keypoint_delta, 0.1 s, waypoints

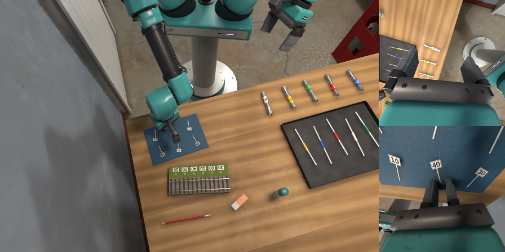R -122 844 351, -1 100 2, -80 0 -60, 20. L 242 583 527, -37 86 -34, -36 20 91, 94. Camera 860, -4 93 38, 100 4 0

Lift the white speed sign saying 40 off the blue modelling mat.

R501504500498500500498500500
